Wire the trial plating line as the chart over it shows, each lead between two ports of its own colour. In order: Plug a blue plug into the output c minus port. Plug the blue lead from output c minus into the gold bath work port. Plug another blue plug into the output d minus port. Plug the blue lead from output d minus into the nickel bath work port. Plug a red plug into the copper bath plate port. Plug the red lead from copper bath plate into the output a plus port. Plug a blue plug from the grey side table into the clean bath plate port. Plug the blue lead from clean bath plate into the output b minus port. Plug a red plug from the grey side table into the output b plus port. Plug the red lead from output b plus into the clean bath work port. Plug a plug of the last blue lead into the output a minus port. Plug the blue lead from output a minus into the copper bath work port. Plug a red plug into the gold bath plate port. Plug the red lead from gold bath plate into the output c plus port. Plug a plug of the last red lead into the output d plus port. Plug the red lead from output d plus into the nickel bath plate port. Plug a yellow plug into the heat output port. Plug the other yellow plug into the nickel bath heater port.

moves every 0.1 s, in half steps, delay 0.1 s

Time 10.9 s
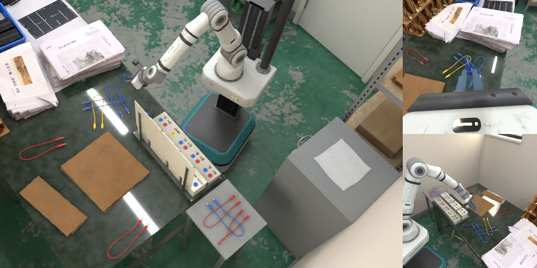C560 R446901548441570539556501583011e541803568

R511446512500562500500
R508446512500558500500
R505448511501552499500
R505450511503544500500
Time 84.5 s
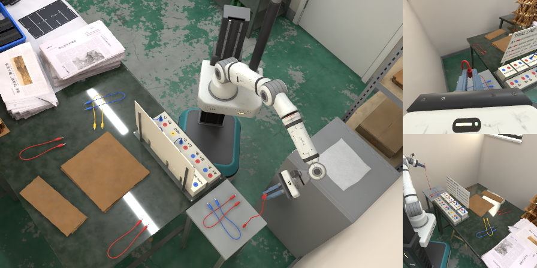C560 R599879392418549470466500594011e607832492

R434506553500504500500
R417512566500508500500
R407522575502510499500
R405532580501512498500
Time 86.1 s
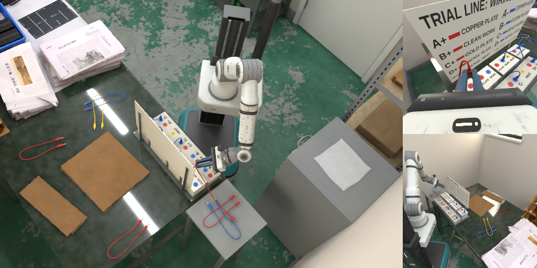C560 R529921446413550496495500600011e576814501

R429580550500510500500
R446584537500508500500
R472574519
R490556507
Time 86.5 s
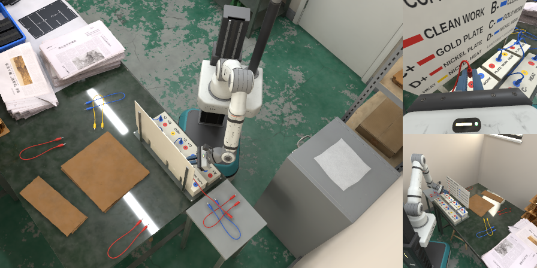C560 R517937454413549501501500600011e569823491

R500530500
R500512500499500498500
hold
hold
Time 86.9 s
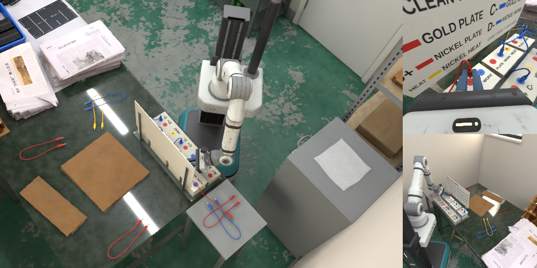C560 R517941454413550501501500600011e569825489

hold
hold
R503502497
R505506496
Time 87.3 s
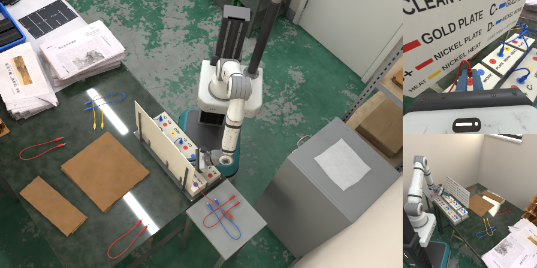C560 R517941454413550501501500600011e569826489

R505512496
R501514498
R502512499
R500510500
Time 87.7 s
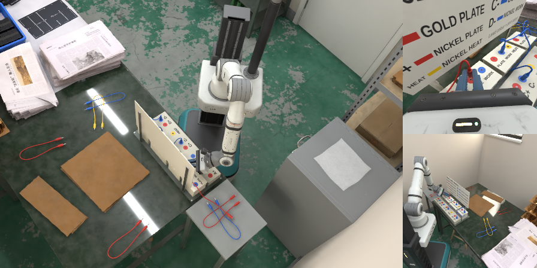C560 R518944453413550501501500600011e569828487

R500508500
R500510500
R500510500
R500512500
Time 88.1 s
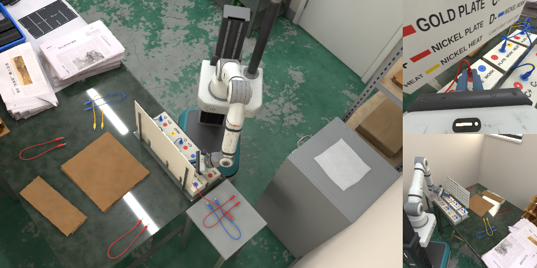C560 R518946453413550501501500600011e569829486

R500514500
R500518500
R500518500
R500522500
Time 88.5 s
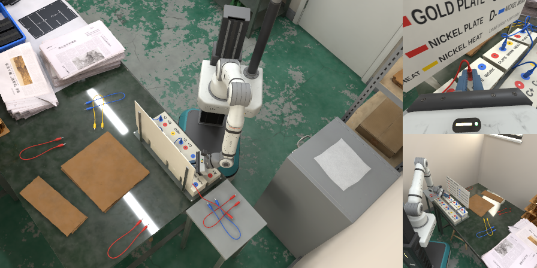C560 R518948453413549501501500600011e570831484

hold
hold
R500506500
R500502500
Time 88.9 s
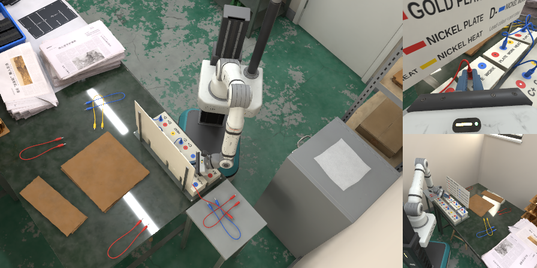C560 R518949453413549501501500600011e570832484

R500498500
hold
R500496500
hold
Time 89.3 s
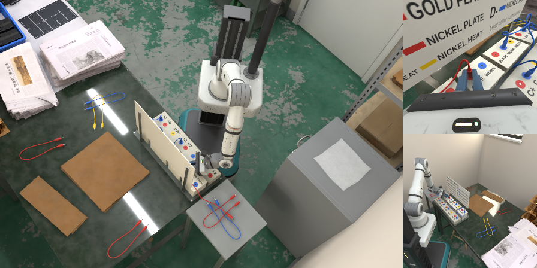C560 R518949453413550501501500600011e569831484

hold
R500498500501500502514
hold
hold
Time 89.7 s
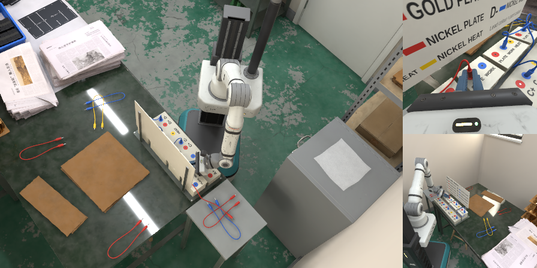C560 R518949453413550501501500600014e569831484

hold
hold
hold
R508490500
R521472500
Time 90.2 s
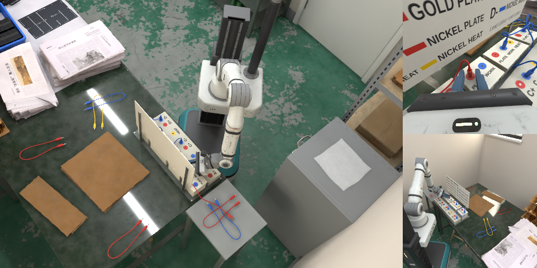C560 R518948453413550501501500600025e570831484

R537446500499500496500
R552422501500502492500
R572426504498508480500
R595452510497514461500
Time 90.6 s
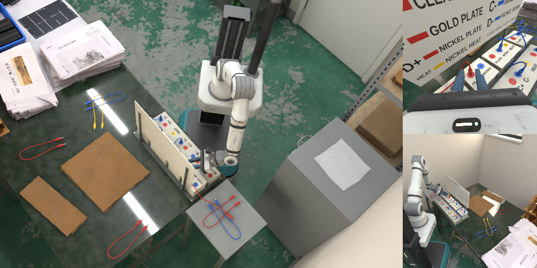C560 R526936453415553502502500600025e575819495

R605478503496518449500
R605494490494520443500
R601500468493522442500
R595502447491522440500
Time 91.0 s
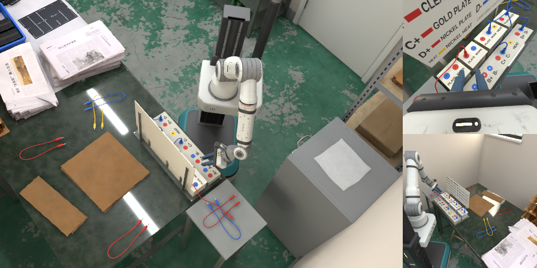C560 R547932453439579508514501599025e577811505

R587502433487520441500
R578504425485520442500
R575504420483520442500
R574502418481520443500
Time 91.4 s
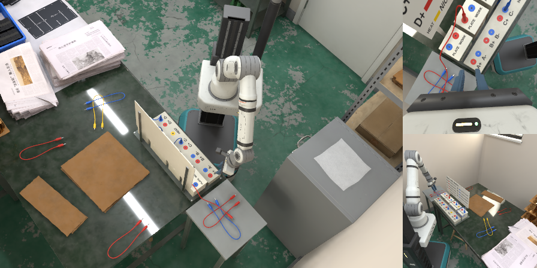C560 R565932440476597507528500596025e574812503

R572506417477520444503
R567514414476520445500
R553528412476520445500
R536544410474520447500
